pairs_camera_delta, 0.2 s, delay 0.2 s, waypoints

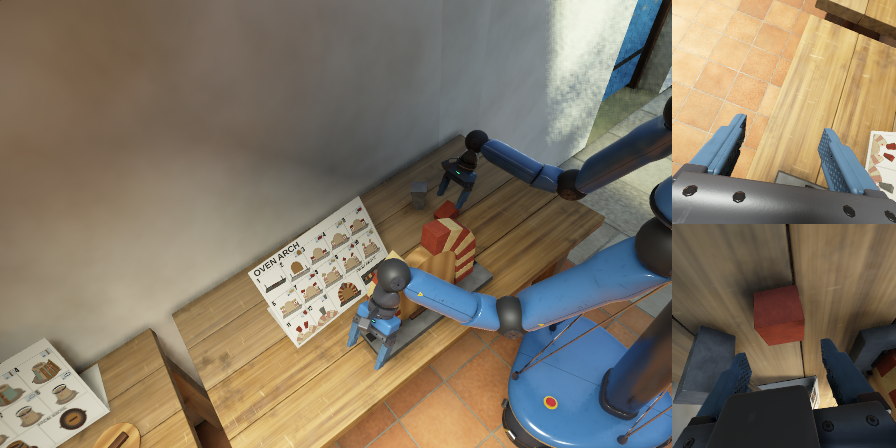R 408 -90 1478, -26 82 51, 56 56 -61, 78. L 73 311 1002, -25 89 39, -71 -44 55, 78. Base. Camera 1194, -16 -65 -74

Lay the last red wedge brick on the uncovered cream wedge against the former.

R: position x=+5 y=+19 z=+22 rotation rx=+0.1 ry=+0.1 rz=+0.8 | L: position x=+0 y=-1 z=+0 rotation rx=+0.4 ry=-0.2 rz=-0.2 | base forward=+0 left=+0 turn_left=+0.0
